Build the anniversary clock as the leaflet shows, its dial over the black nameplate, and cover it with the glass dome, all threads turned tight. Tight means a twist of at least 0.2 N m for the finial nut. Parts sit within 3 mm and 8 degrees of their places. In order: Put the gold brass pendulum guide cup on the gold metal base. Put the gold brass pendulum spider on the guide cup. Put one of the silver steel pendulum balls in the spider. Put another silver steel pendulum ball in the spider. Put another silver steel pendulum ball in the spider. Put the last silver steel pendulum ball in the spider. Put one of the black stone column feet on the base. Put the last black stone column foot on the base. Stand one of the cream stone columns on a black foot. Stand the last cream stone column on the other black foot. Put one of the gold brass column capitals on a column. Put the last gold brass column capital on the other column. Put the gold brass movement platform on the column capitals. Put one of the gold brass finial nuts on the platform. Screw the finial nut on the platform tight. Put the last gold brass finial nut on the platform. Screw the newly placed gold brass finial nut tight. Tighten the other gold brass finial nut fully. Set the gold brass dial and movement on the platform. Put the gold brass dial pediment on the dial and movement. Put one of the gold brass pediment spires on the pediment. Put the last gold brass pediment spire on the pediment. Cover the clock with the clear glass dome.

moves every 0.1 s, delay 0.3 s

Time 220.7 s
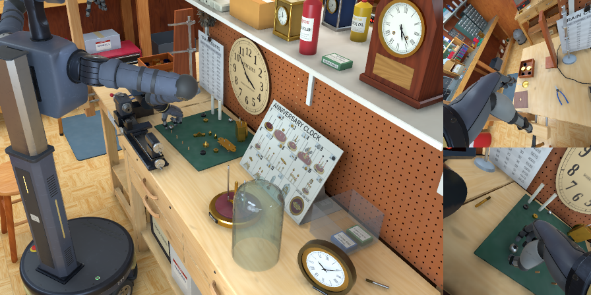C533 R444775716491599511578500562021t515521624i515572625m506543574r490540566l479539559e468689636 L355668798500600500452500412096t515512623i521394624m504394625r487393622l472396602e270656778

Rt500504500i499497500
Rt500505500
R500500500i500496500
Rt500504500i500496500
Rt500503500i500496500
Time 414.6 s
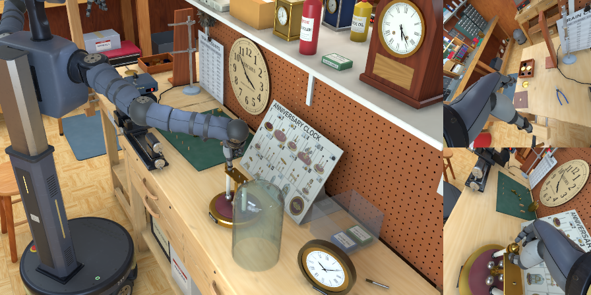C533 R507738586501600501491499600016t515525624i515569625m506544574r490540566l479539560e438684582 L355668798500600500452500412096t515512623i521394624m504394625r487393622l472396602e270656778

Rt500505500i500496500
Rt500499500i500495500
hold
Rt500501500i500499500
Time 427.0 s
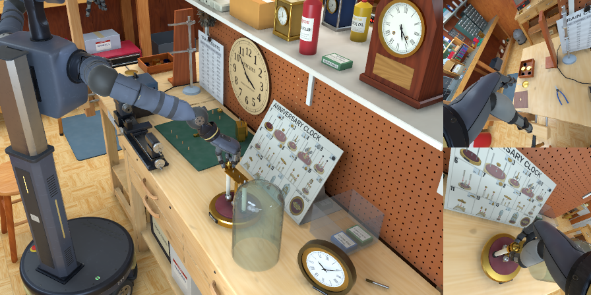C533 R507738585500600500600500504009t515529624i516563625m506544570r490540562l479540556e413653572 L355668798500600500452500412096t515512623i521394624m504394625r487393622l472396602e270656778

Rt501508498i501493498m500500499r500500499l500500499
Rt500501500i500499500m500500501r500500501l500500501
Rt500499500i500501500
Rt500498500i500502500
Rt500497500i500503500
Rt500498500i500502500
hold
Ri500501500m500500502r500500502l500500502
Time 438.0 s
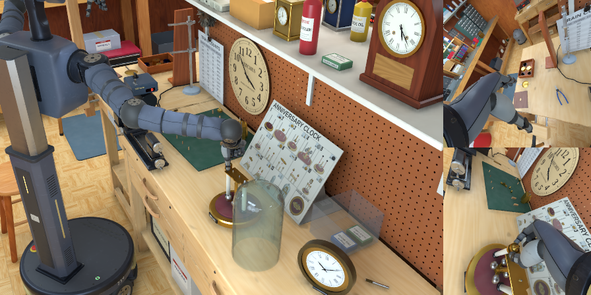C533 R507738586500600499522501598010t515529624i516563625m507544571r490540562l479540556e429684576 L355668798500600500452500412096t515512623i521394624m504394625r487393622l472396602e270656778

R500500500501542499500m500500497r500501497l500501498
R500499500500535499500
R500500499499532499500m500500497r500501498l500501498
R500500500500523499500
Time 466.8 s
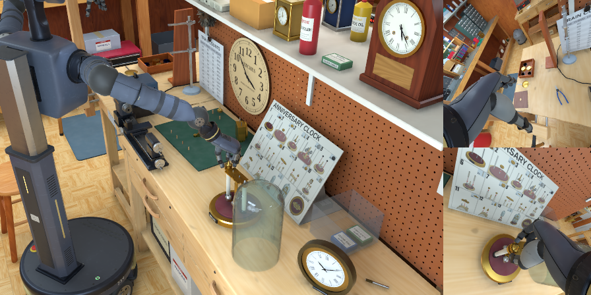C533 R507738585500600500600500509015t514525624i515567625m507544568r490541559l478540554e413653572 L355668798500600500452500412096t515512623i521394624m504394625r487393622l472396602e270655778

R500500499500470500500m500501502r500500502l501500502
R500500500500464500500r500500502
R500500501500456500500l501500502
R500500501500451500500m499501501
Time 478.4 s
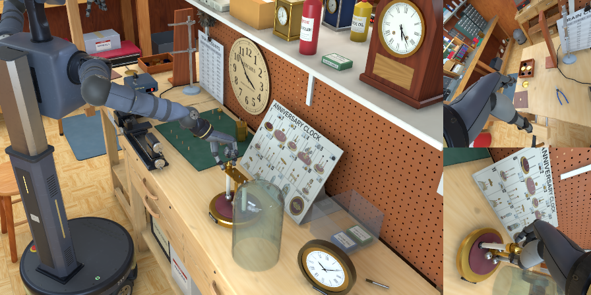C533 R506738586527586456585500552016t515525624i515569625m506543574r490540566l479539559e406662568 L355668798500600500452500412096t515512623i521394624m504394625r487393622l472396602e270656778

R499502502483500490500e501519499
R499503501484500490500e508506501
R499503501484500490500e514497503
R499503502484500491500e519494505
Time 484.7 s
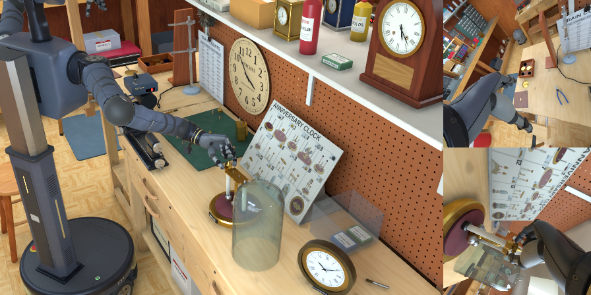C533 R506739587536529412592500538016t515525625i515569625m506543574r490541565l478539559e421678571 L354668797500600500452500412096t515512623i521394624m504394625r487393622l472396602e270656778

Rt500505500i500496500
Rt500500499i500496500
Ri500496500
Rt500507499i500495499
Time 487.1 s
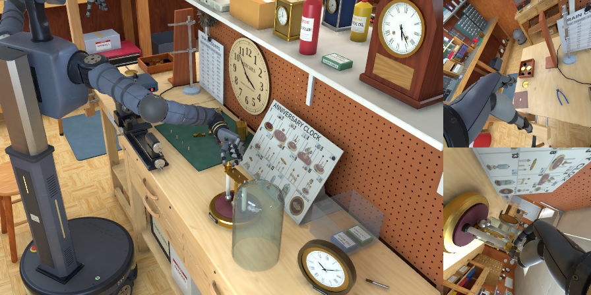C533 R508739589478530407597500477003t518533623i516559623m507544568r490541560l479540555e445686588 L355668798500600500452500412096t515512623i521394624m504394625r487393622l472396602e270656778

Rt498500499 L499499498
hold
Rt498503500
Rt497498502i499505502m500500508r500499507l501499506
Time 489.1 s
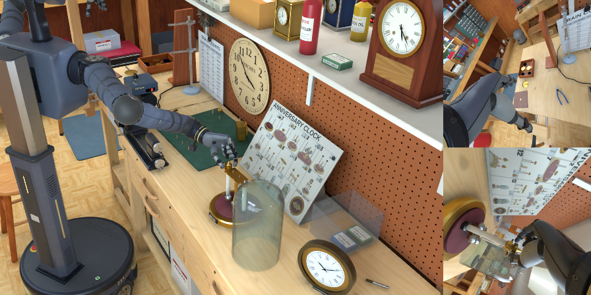C533 R506739587528529409596500529016t515524625i515569626m506543574r490540566l479539559e426678574 L355668798500600500452500412096t515512623i521394624m504394625r487393622l472396602e270656778

R499501500501494500500
hold
R500500500500500500500
Rt500506500i500494500
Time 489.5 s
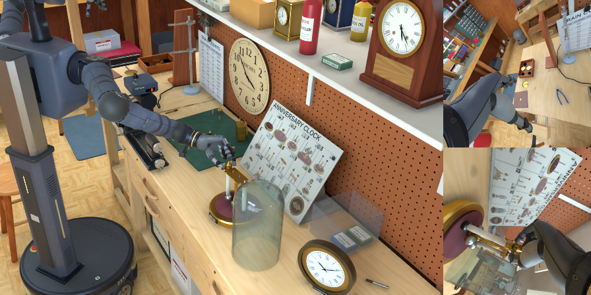C533 R506739587550529418586500552016t515524625i515569626m506543574r490540566l479539559e416673570 L354668798500600500452500412096t515512623i521394624m504394625r487393622l472396602e270656778

hold
Rt500506500i500493500
Rt500500499i501493500
Rt500508498i501492498
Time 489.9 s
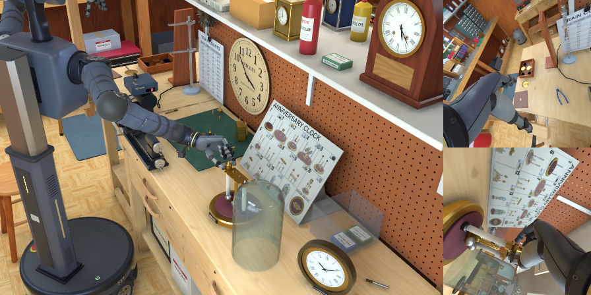C533 R506739587550529418585500552015t515525625i515568626m506543574r490540566l479539559e416673570 L355668798500600500452500412096t515512623i521394624m504394625r487393622l472396602e270656778

Rt502521493i504480492m500500498r500500498l500500498
Rt504534487i506471486m500500497r500500497
Rt504536485i506469484l501500497
Rm500500497r500500497
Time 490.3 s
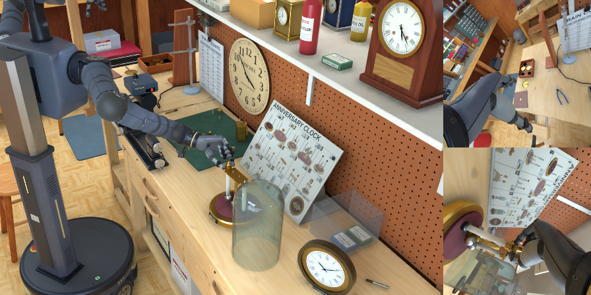C533 R506739587550529418585500552011t515527625i515563626m506543574r490540566l479539559e416673570 L355668798500600500452500412096t515512623i521394624m504394625r487393622l472396602e270656778

Rm500500497r500500497l501501498
R501500501500504500500m500500497l500500498
R502500501500511500500m500500497r500500497l500500498
R503500501500515500500
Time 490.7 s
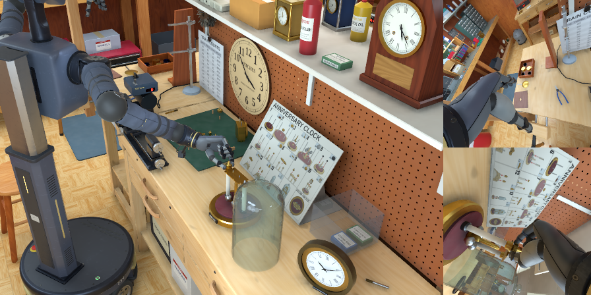C533 R506739587550529418585500552008t515529624i515561625m506543570r491540562l479539556e416673570 L355668798500600500452500412096t515512623i521394624m504394625r487393622l472396602e270656778

R503500501500517500500m500500497r500500497l500501498
R503500501500518500500
R502500501500518500500i506471486m500500497r499501498l500501498e521516512
R502500500500518500500
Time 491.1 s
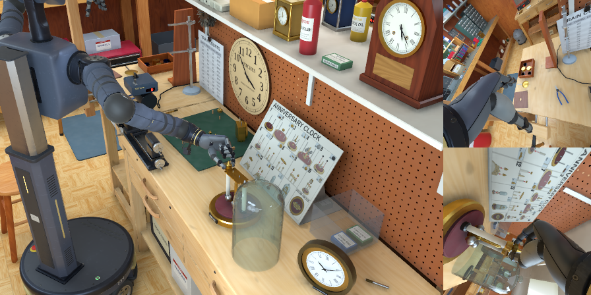C533 R507739587536529411593500537009t514528625i516561625m506544567r491540559l479540554e421676572 L355668798500600500452500412096t515512623i521394624m504394625r487393622l472396602e270656778

R503501497499518500500
R502500496499514500500t503519494i503485494 L501499499
Rt501500500i500500501m500500501r501499500l500500501
Rt500499500i500502500 L500499498
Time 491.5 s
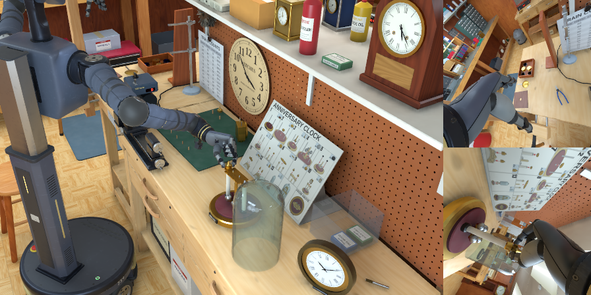C533 R507739588511529405599499512008t514529625i516560625m506544564r490541557l479541552e431682577 L354668798500600500452500412096t515512623i521394624m504394625r487393622l472396602e270656778

Rt499497500i499503500
Rt500497499i500502499
Rt500495500i500504500m500500502r500500502l500500501
R500500502t500498500i500505500m500498504r499500503l500500502 L499501501
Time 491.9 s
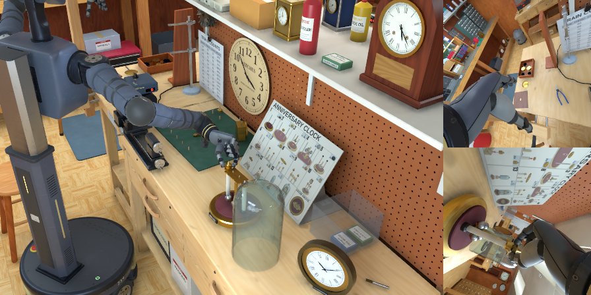C533 R507739587503529404600499503012t515527625i516563625m506544565r491540557l478541553e436684580 L355668798500600500452500412096t515512623i521394624m504394625r487393622l472396602e270656778

Rm500500507r499499504
R500500501501496500500t500501500i499501500r499501505l501498503
R498499499501489500500t500501500m500500503r500501504l501498503
R497499499500484500500i500499500m500500502r500501503l500499504
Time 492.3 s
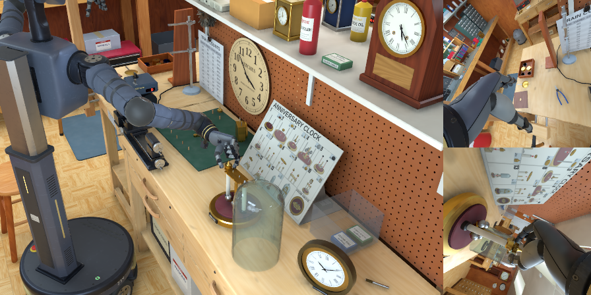C533 R507739587503529404600499503017t515523625i515568625m506542568r490540560l478541554e435683580 L355668798500600500452500412096t515512623i521394624m504394625r487393622l472396602e270656778

R496500499500483500500t500501500m500500502r500500502l500500502
R497500500500487500500r500500502l500500502
R499500500
hold
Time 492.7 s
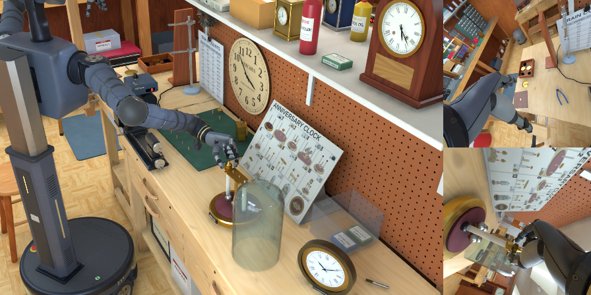C533 R506739587522529407597500523017t515524625i515569625m507543573r490540565l478539558e428680575 L355668798500600500452500412096t515512623i521394624m504394625r487393622l472396602e270656778

hold
Rt500505500i500496500
hold
Rt500505500i500496500
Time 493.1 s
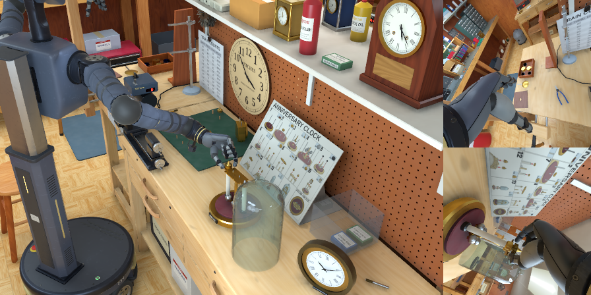C533 R507739587527529408596500528016t515525625i515569625m507543574r490540566l478539559e426679574 L355668798500600500452500412096t515512623i521394624m504394625r487393622l472396602e270656778

Rt500500499i500496500
Ri500496500
Rt500503499i500499500
Rt501516496i501489496m500501499r500500499l500500499
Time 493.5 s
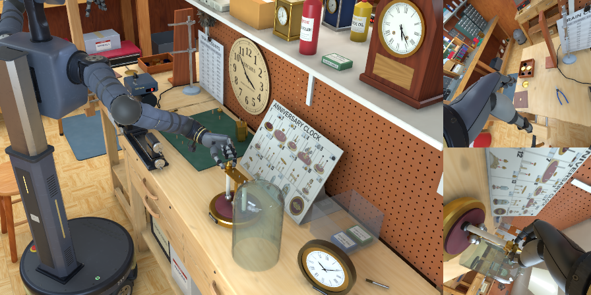C533 R506739587527529408596500528012t515527625i515565625m507543574r490540566l478539559e426679574 L354668798500600500452500412096t515512623i521394624m504394625r487393622l472396602e270656778

Rt503529491i504478491m500500497r500500497l501500497
Rt504536486i506470486
Rt504534486m500500497r500500497l501501497
Rm500500497r500500497l501501497
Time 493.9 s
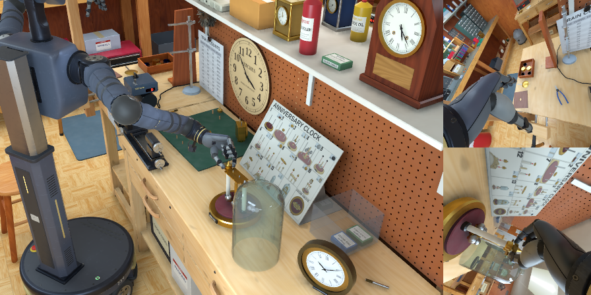C533 R506739587527529408596500528010t515528624i515563625m507543573r490540566l478539559e426679574 L355668798500600500452500412096t515512623i521394624m504394625r487393622l472396602e270656778

Rm500500497
R502500499500503500500m500500497r500500497l500500498
R503500499500510500500m500500497r500500497l500500498
R504500499500516500500
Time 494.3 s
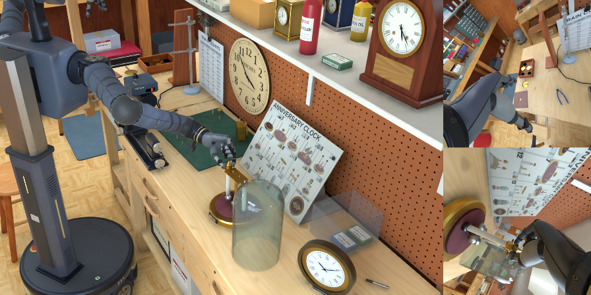C533 R506739587527529408596500528008t515530624i515562625m507544569r490540561l479540555e426679574 L355668798500600500452500412096t515512623i521394624m504394625r487393622l472396602e270656778

R504501499499518500500m500500497r500501498l500501498e521512514
R504501498499518500500
R504500497500518500500 L501499499
R503500496500518500500m500501498r499501499l500501499
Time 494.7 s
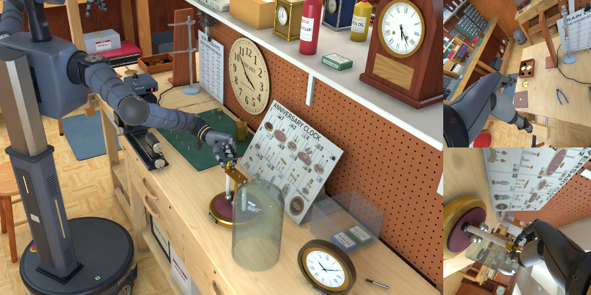C533 R507739587511529405599500512008t515529624i515561624m507544566r490540558l479540553e431681577 L354668798500600500452500412096t515512623i521394624m504394625r487393622l472396602e270656778

R503500498500518500500
R502500499500514500500t502518495i503485495m500501500r500500499 L499500500
R501500499t500501500i500500501m500499501r501499501l500499501
Rt500498500i500502500
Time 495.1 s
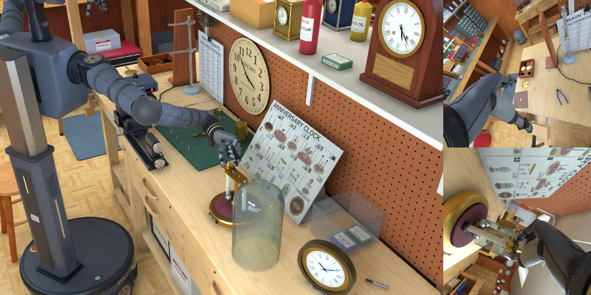C533 R507739587486529405599500486009t515529624i515562624m507544563r490541557l478541551e440685584 L355668798500600500452500412096t515512623i521394624m504394625r487393622l472396602e270656778

Rt500497500i500503500r500500501
Rt500497499i500503499
Rt500497500i500503500
hold
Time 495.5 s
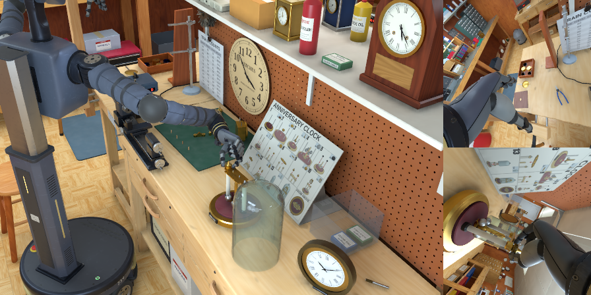C533 R507739587478529407597500477011t515527625i516564625m507544564r491540558l478541552e444685588 L355668798500600500452500412096t515512623i521394624m504394625r487393622l472396602e270656778

hold
hold
Rt500499500m500500505r500500503l500500502
Rt500500499m500500506r500500504l501498503
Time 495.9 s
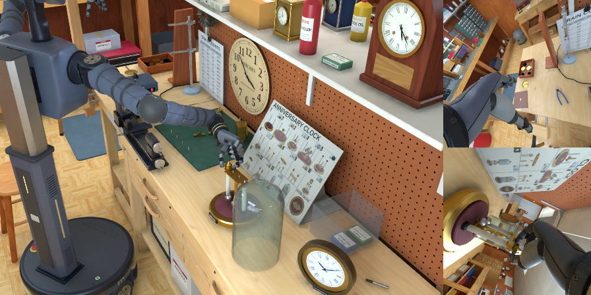C533 R507739586478529407597500477016t515524625i516567625m507544564r490541558l478540552e444685588 L355668798500600500452500412096t515512623i521394624m504394625r487393622l472396602e270656778

Rt500501500i499501501m499500506l501499505
Rm499500506
R499499500500496500500m500499503r500500502l500500503
R498499501500489500500m500500502
R496499500500485500500i500500499m500501502r500500502l500500502
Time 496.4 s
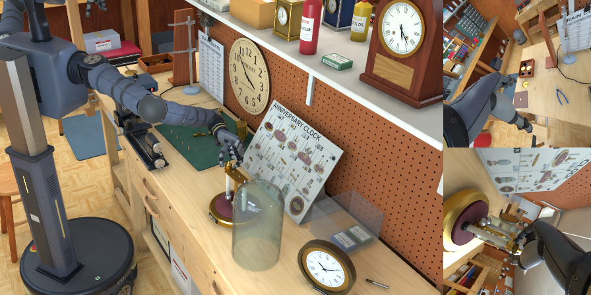C533 R507739587478529407597500477017t515524624i515567625m507543569r490541561l479539555e444685588 L355668798500600500452500412096t515512623i521394624m504394625r487393622l472396602e270656778

R496499500500483500500r500500502
R497499500500483500500
R497499500500483500500r500500502
R497500499500483500500i500500501
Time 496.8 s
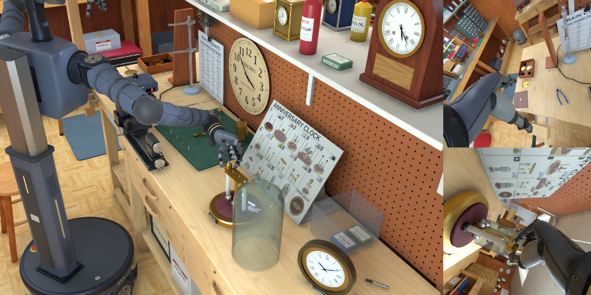C533 R507739587491529405600500491016t515524625i515568626m506543573r490541563l479539558e440684584 L355668798500600500452500412096t515512623i521394624m504394625r487393622l472396602e270656778

R497500499500483500500
R497500499500483500500
R497501499500483500500
R497501499500487500500
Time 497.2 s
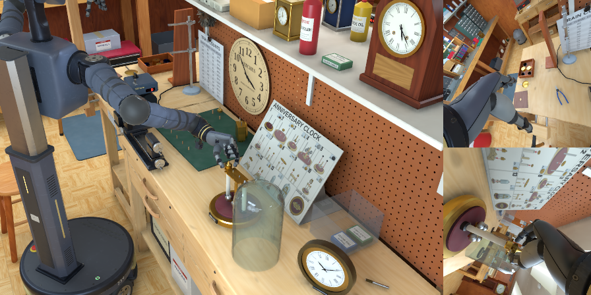C533 R507739587516529406599500517017t515524625i515569625m506544574r490540566l479539559e431680577 L355668798500600500452500412096t515512623i521394624m504394625r487393622l472396602e270656778

R498501499
hold
hold
Rt500506500i500493500
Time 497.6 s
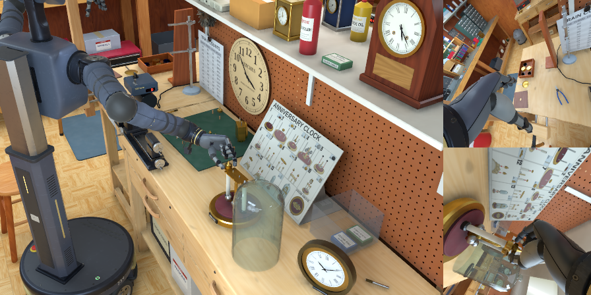C533 R506739587538529412592500540017t515524625i515569626m506544574r490541566l479539559e422675572 L355668798500600500452500412096t515512623i521394624m504394625r487393622l472396602e270656778

hold
Rt500506500i500493500
Rt500500499i501495499
Rt501513496i502485495m500500499r500500499l500500499
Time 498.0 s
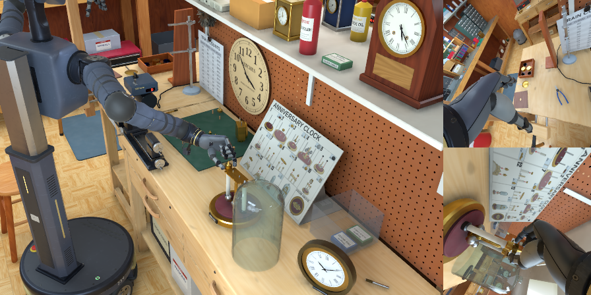C533 R506739587539529412591500540015t515525625i515568626m506544574r490541566l479539559e422675572 L355668798500600500452500412096t515512623i521394624m504394625r487393622l472396602e270656778

Rt502526491i504474490m500500497r500500497l500500497
Rt504536486i506467484l501500497
Rt504535485m500500497r500500497
Rm500500497r499500497l501501498
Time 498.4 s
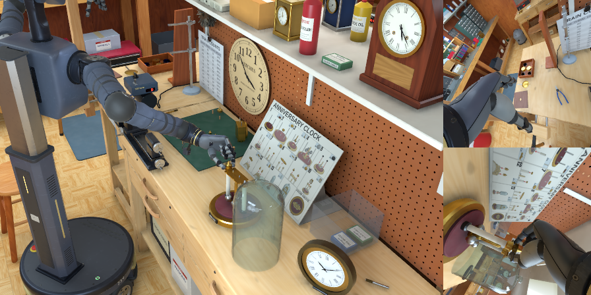C533 R506739587539529412591500540010t515528624i515562626m506544574r490541566l478539559e422675572 L355668798500600500452500412096t515512623i521394624m504394625r487393622l472396602e270656778

Rm500500497l501501498
R501500501500504500500t504534486m500500497r500500497l500500498
R502500501500511500500m500500497r500501497l500500498
R503500501500515500500
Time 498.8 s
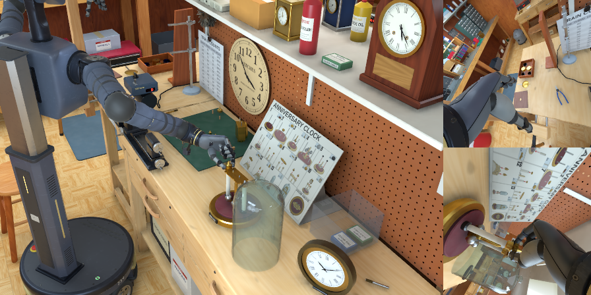C533 R506739587539529412591500540009t515529624i516562626m506544570r490540562l479540556e422675572 L355668798500600500452500412096t515512623i521394624m504394625r487393622l472396602e270656778

R503500501500517500500m500500497r500501497l500501498
R503500500500518500500e521513513
R504500498500518500500t504535485m500500497r500501498l500501498
R504501498500518500500
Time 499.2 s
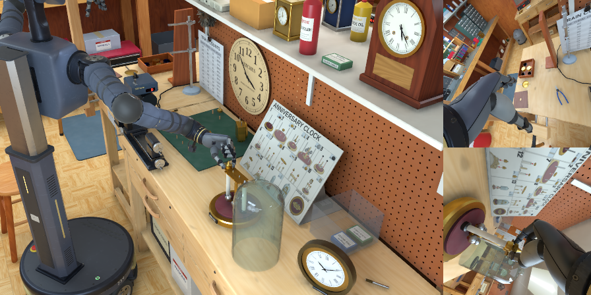C533 R507739587521529407598499522009t515529625i516561625m506544566r490541558l479540553e430679576 L354668798500600500452500412096t515512623i521394624m504394625r487393622l472396602e270656778

R503501496500518500500 L501499498
R502500498500513501500t502518494i502483494
R501500499500506501500t501500500i500499500m500500501l500500501
R500500499500502500500t500499500i500501500 L499500500
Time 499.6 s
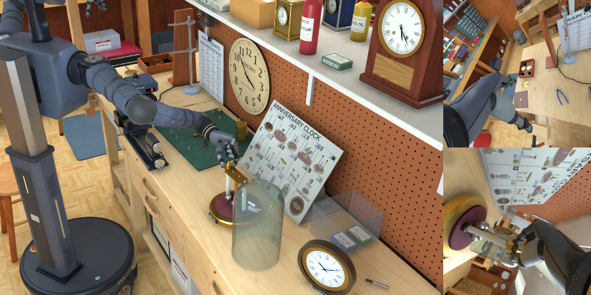C533 R507739587496529405600499495009t514529625i516561625m507544564r490542556l478541551e439683583 L355668798500600500452500412096t515512623i521394624m504394625r487393622l472396602e270656778

Rt501498500i501503500
R499500500t500497500i500503500r500499500
Rt501495500i500505500m500500502r500499502l500500501
Rt500498500i499505500m500500506l500500503
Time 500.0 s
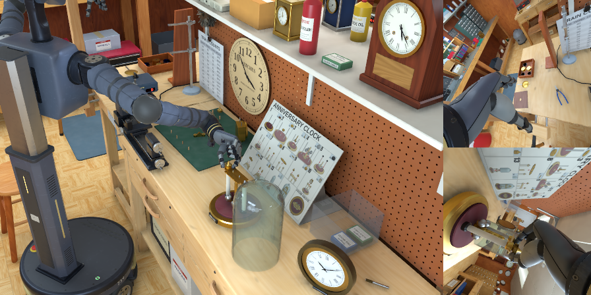C533 R507739587490529405599500490012t514526625i516563626m507544564r490542557l478541552e440684584 L355668798500600500452500412096t515512623i521394624m504394625r487393622l472396602e270656778

Ri499505500m500499507r500499506l501498505
Rt500502500i499504500m500500506r500499504l500499503
Rm500500502
Ri500499500m500500502r500500502l500500502
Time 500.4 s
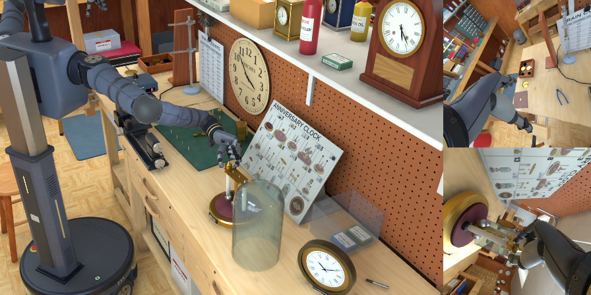C533 R507740587490529405599500489018t515523625i515569625m507544569r490541559l478541555e441684584 L355668798500600500452500412096t515512623i521394624m504394625r487393622l472396602e270656778

Rm500500502
Rr500500502
Rr500500502l501500501
Rr500500502l501500501
Rt500506500i500495500r500500502l501499501
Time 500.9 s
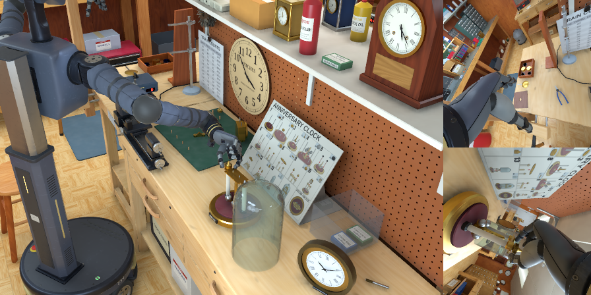C533 R507740587490529405599500489017t515525625i515570626m507543573r490540563l478540558e441684584 L355668798500600500452500412096t515512623i521394624m504394625r487393622l472396602e270656778

hold
Rt500506500i500494500
Rt500501499i500494500
Rt500500499i500494500
Rt500510498i501493498
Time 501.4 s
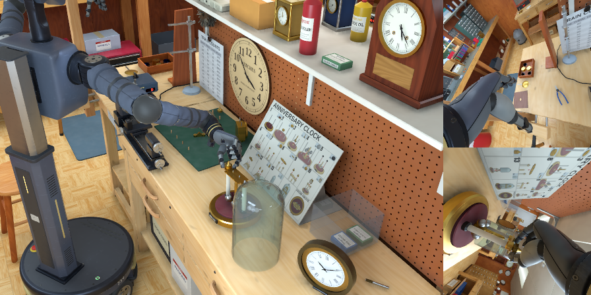C533 R507739587490529405599500489012t515527625i515566626m507543574r490540566l479539559e441684584 L355668798500600500452500412096t515512623i521394624m504394625r487393622l472396602e270656778

Rt502523493i503482493m500500498r500500498l500501498
Rt504535486i506472486m500500497r500500497l500500497
Rt504537484i506469485
Rm500500497r500500497l501500497
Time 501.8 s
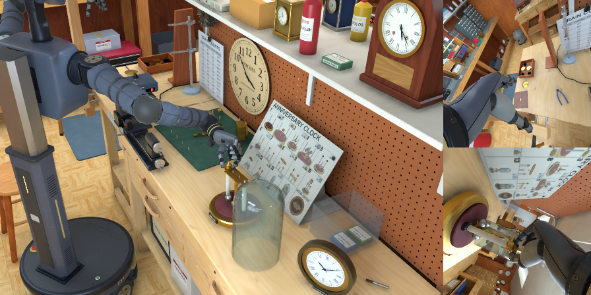C533 R507740587490529405599500490010t515527625i515563626m507543574r490540566l479539559e441684584 L355668798500600500452500412096t515512623i521394624m504394625r487393622l472396602e270656778

Rt504535485m500500497r500500497
Rm500500497l501501498
Rm500500497r500500497l500500498
hold
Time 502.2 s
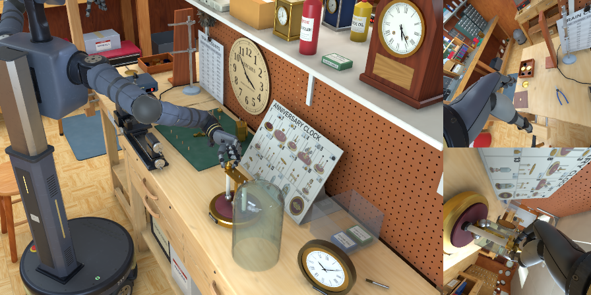C533 R507739587490529405599500490008t515529625i516562625m507544570r491540562l479539555e440684584 L355668798500600500452500412096t515512623i521394624m504394625r487393622l472396602e270656778

Rm500500497r499500497l500500498
R501500500500504500500
R502500499500511500500m500500497r500501498l500501499
R503500500500512500500 L500500500
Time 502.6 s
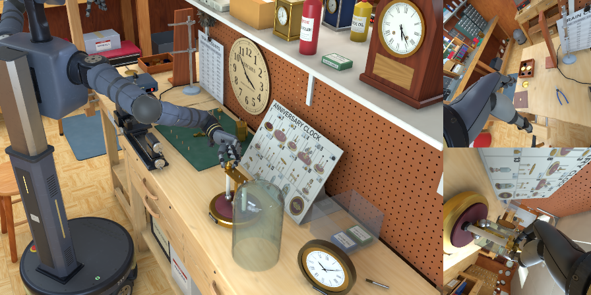C533 R507739587490529405599500490008t515529625i516562625m507544567r491540559l479539553e440684584 L355668798500600500452500412096t515512623i521394624m504394625r487393622l472396602e270656778

hold
Rm500501499r499501499l500501499
hold
hold
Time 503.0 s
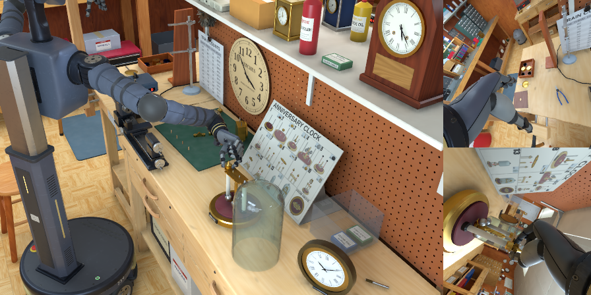C533 R507739587478529407597500477009t515529625i516562625m507544564r491541557l479540552e444684588 L355668798500600500452500412096t515512623i521394624m504394625r487393622l472396602e270656778

Rr500502499
hold
hold
Rt502519494i502484494
Rt499500500i500499500r500499500
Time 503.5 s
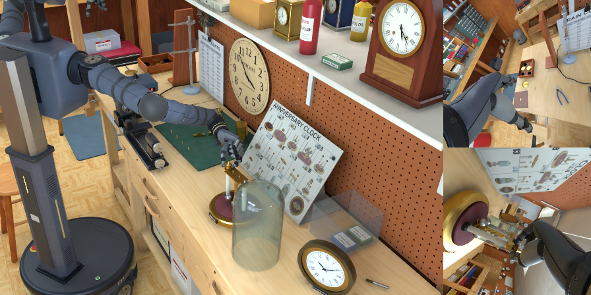C533 R507739587478529407597500477009t515529625i516562625m507545563r490543556l478541551e445684588 L355668798500600500452500412096t515512623i521394624m504394625r487393622l472396602e270656778

Rt500499500i500501500
Rt500498500i500503500
Rt500497500i500503500
Rt500495499i500505500m500500502r500499502l500499501
Rt500497499i500505500m500499506r500499504l500498505
Rt500499499i500502500l500499504
